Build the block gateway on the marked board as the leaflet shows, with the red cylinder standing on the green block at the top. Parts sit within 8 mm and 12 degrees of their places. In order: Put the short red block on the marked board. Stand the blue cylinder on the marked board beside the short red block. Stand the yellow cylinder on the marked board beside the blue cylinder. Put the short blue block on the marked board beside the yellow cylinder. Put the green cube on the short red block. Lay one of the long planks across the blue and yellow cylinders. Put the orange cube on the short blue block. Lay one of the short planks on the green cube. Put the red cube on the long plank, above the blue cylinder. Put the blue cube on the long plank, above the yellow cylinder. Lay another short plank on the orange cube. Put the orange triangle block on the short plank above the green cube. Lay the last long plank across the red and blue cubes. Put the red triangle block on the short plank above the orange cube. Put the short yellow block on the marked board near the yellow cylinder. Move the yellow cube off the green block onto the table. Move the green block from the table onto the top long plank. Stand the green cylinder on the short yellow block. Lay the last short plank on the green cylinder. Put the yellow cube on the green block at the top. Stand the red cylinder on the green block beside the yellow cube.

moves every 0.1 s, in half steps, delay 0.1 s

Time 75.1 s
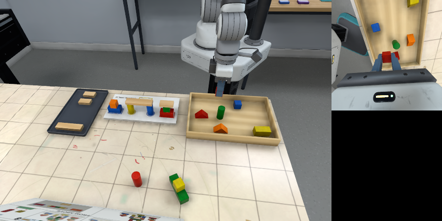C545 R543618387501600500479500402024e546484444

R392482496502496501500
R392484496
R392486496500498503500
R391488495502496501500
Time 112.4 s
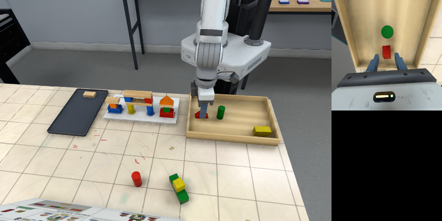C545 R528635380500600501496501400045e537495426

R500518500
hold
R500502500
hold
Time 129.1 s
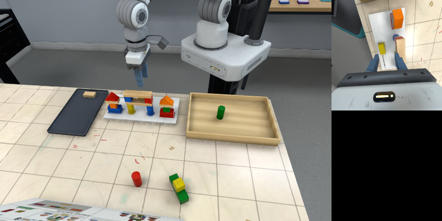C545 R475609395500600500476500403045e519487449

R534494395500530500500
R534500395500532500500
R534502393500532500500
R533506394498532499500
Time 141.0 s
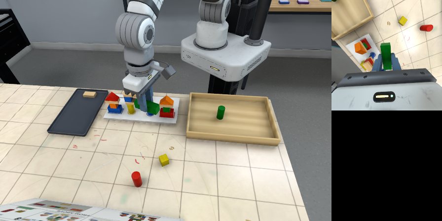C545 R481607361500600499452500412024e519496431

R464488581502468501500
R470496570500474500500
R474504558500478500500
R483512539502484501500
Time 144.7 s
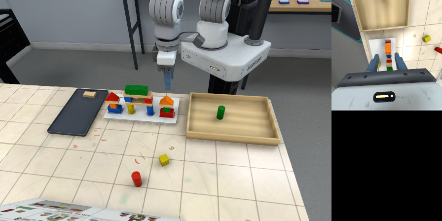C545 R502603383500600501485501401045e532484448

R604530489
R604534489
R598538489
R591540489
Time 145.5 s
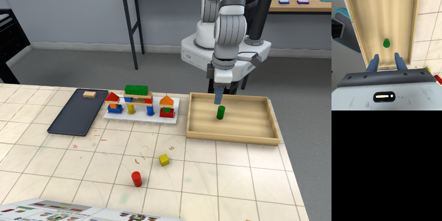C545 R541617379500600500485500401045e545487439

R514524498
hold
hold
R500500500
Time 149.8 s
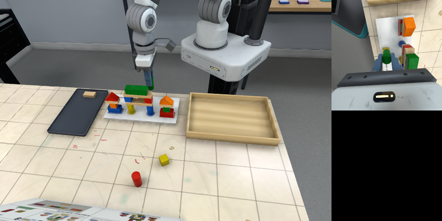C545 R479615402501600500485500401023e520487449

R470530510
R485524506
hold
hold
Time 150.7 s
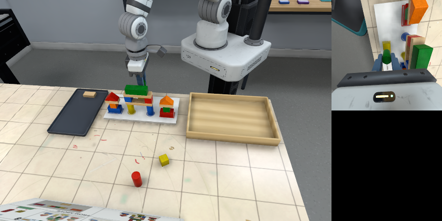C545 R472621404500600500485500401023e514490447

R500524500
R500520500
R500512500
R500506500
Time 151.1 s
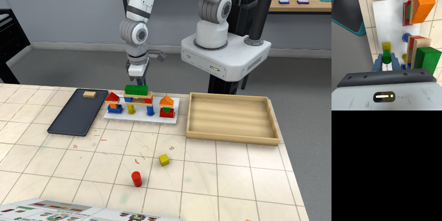C545 R472626404500600500485500401023e512492444

hold
hold
R500502500500500500510
R500502500500500500508
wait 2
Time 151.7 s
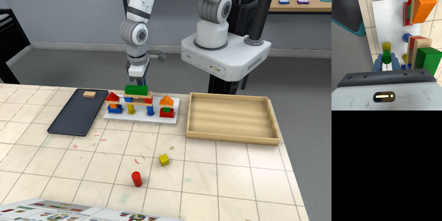C545 R472626404500600500485500401028e511492444

hold
hold
R500488500
R500470500
R500448500
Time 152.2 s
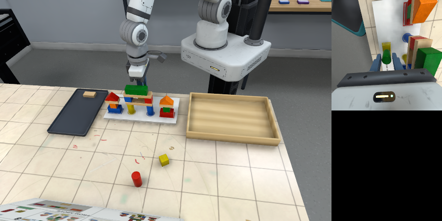C545 R472626404500600500485500401031e511492444

R499430502
R475432506
R436452514
R403482519
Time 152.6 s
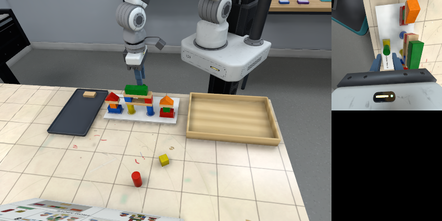C545 R471613404500600500485500401031e517487451

R390504522
R390518522
R392526523
R392534523
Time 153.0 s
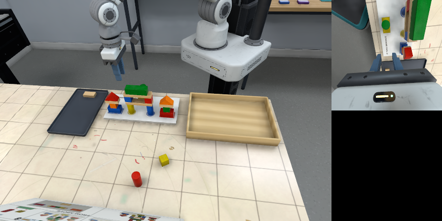C545 R449612408501600500485500401031e506492451

R395538523
R399542521
R405546519
R418548515
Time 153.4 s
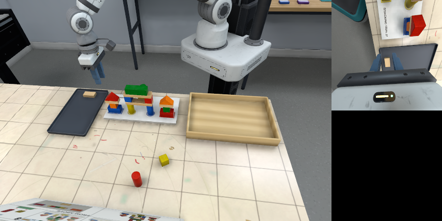C545 R427619413501600500485500401031e490503450

R433548515
R453544509
R472538507
R486528502
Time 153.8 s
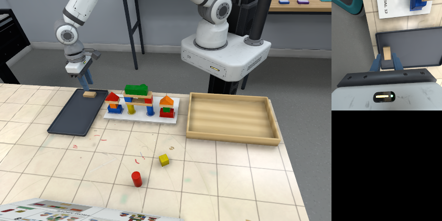C545 R413629416501600500485500401031e479514449

hold
hold
hold
hold
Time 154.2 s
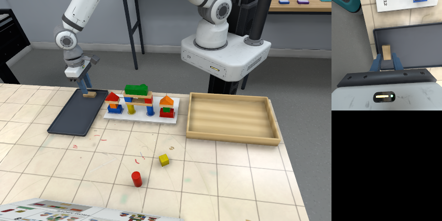C545 R411633416500600500485500401031e477516448

R500512500
R500524500
R500530500
R500526500
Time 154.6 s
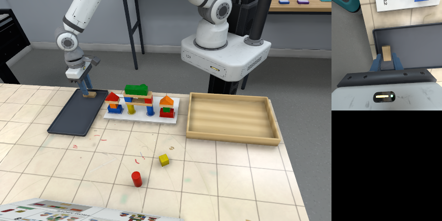C545 R411635416500600500485500401031e476517448

R502518501
R500512500
R500506500
hold
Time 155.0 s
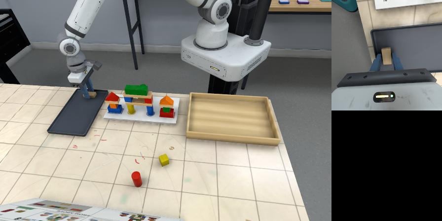C545 R411640416500600500485500401031e475520447

hold
R500500500500500500469
hold
hold
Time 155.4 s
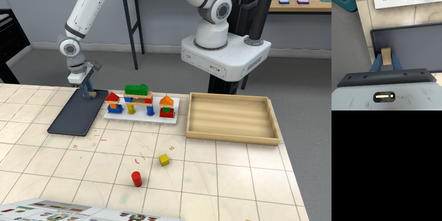C545 R411640416500600500485500401025e474520447

hold
R502496501
R502482501
R503464500
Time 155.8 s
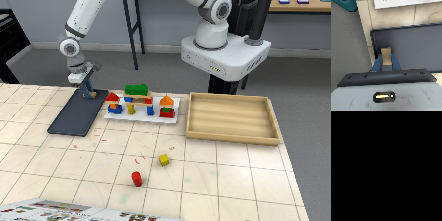C545 R411640416500600500485500401024e475520447

R512448497
R529438495
R556438490
R575440484
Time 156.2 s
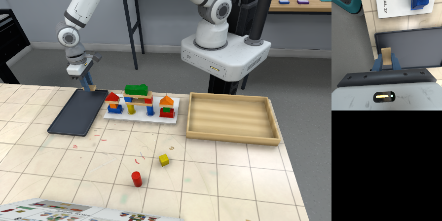C545 R415629416500600500485500401024e479513449

R589446482
R595452481
R599460479
R600464478
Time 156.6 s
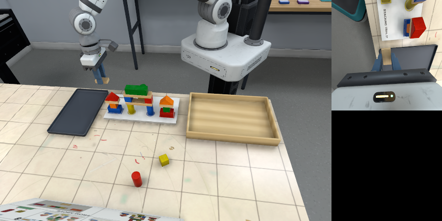C545 R434618412499600500485500401024e493500450

R601468479
R603472480
R597480481
R590486481
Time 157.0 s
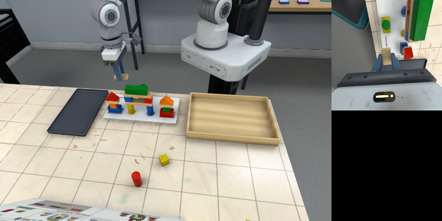C545 R455612408499600500485500401024e508491451

R578498484
R565506487
R544516491
R525522494
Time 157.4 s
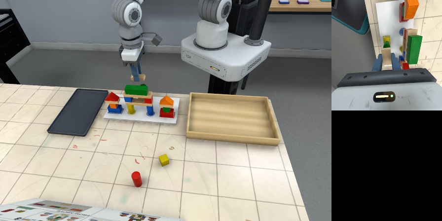C545 R470611404500600500485500401024e517487451

R510516497
R503506500
hold
hold
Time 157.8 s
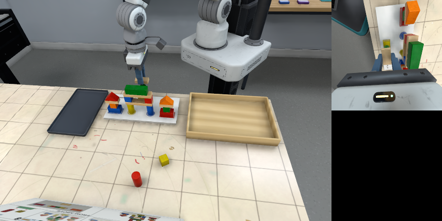C545 R472614404500600500485500401024e517488450

R500510500
R500520500
R500524500
R500520500
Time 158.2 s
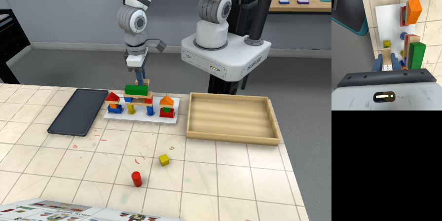C545 R472617404500600500485500401024e516488449

R500512500
R500506500
hold
hold
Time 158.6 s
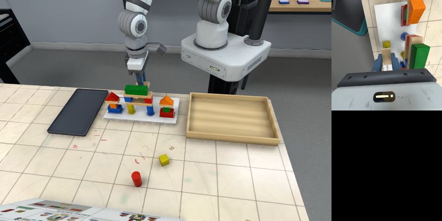C545 R472619404500600500485500401024e515489448

R499500502500500500521
hold
R500500500
hold
hold
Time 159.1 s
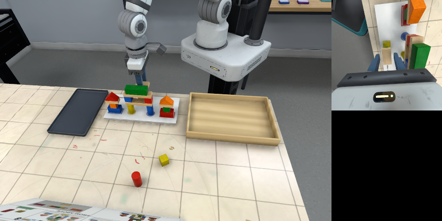C545 R472619404500600500485500401044e515489448

hold
R500498500
R500484500
R500464500
R502444494500498500500
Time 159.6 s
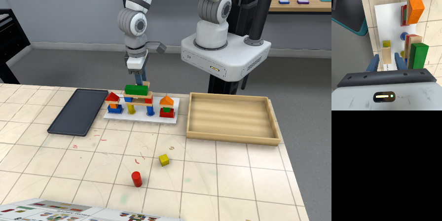C545 R472617404500600500485500401045e515489448

R505436484500496500500
R511436458500490500500
R518444433500486500500
R525462414500482500500
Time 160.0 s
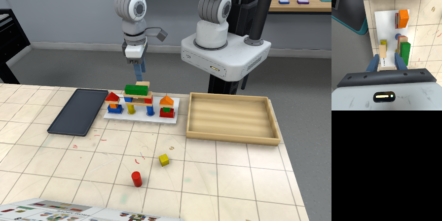C545 R474604398500600500490500400045e521486452

R528482403500478500500
R529498399501476498500
R530508397501476498500
R529518399500478500500
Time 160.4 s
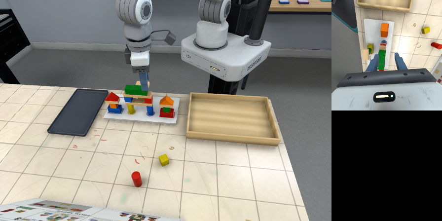C545 R480601378500600501506501400045e522488444

R528526401497478500500
R527534402497478500500
R527540405498478499500
R527546408500480500500
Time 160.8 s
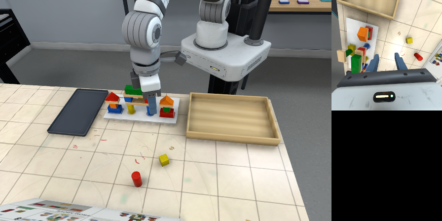C545 R486607357500600500522500402045e521496429

R527552412500480500500
R521558423497482500500
R518562436497486500500
R512560454498490499500
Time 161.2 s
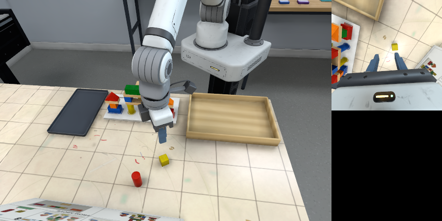C545 R492618340500600501535501406045e521508415

R510556467498492499500
R503546482
R503534492
R501520498
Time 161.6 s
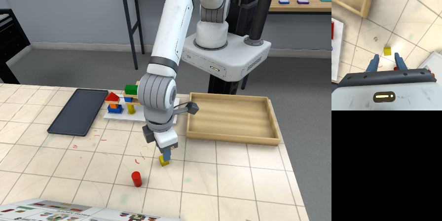C545 R493629334500600500539500408045e520518407

hold
hold
hold
R500516500
R500532497
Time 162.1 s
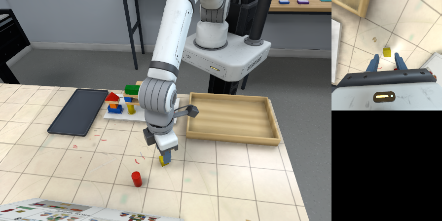C545 R493631334500600500539500408045e520519406

R500538497
R500530500
R502522501
R500516500
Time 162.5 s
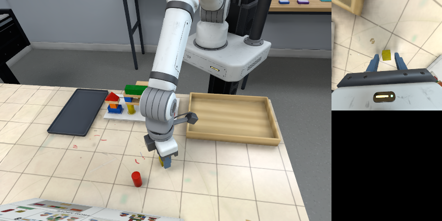C545 R493638333500600500539500408045e519523404

hold
hold
hold
R500500500
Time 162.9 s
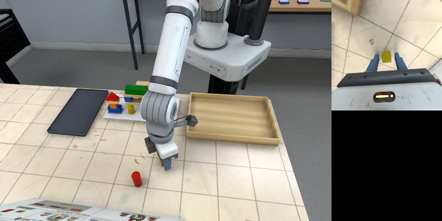C545 R493640333500600500539500408045e519524403

R500500500500500500460
R500500500500500500460
R500500500500500500460
R500500500500500500461
hold
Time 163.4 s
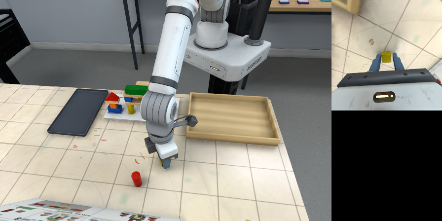C545 R493640333500600500539500408030e519524403

hold
R502496501
R502482501
R499464502
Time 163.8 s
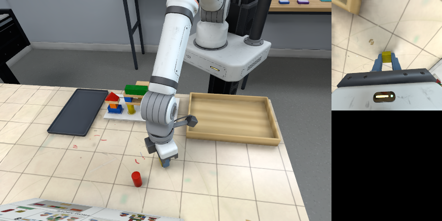C545 R493640333500600500539500408024e519524403

R497446508500502500500
R494436518502506501500
R488428539502512501500
R481424558500516500500
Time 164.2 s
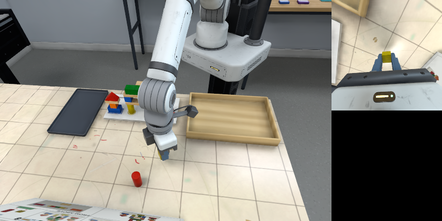C545 R493630335500600500537500407024e520518407

R477428573500520500500
R478432579500524500500
R475438582501526498500
R473440585501526498500
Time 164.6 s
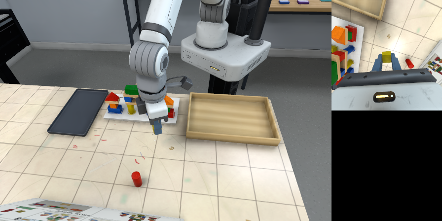C545 R488615349500600499524499403024e520504420

R471444588503526500500
R472448589502526501500
R473456585502526501500
R474464581500524500500
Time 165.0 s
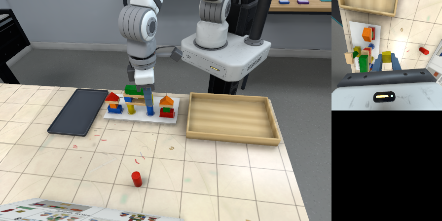C545 R482603367500600500505500400024e521493435

R478478571501522498500
R482490559502518501500
R487506540502512501500
R492516524500508500500
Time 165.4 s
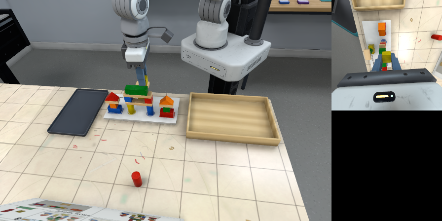C545 R478598382500600500489500401024e523488446

R496514512
hold
hold
R500512500
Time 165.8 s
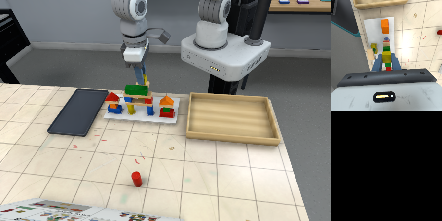C545 R476600385500600500486500401024e522487447

R500522500
R502524501
R502518501
R500512500
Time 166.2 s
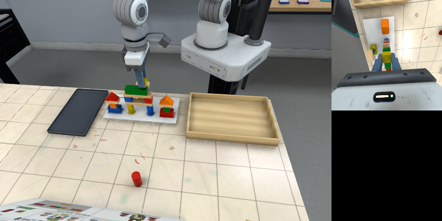C545 R476604385500600500486500401024e521488445

hold
R500502500
hold
hold
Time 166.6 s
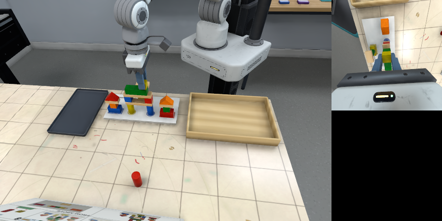C545 R476605385500600500486500401024e520489444

hold
R500500500500500500521
hold
hold
hold
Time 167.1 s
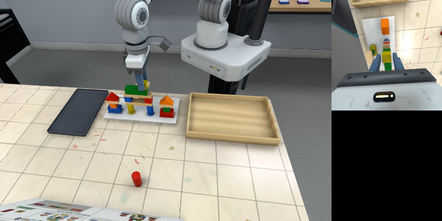C545 R476605385500600500486500401039e520489444

hold
hold
R500490500
R500474500
R500456493
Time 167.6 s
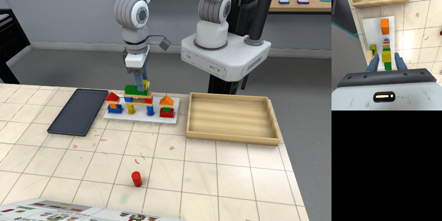C545 R476605385500600500486500401045e520489445

R501448483
R499458459
R497480428
R495506404
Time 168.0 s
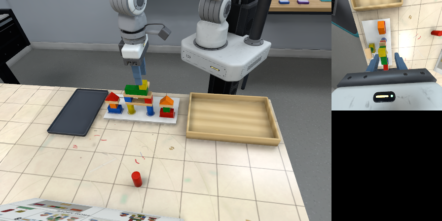C545 R476595379500600500486500401045e522487446

R496520396
R496528399
R496532399
R496536399
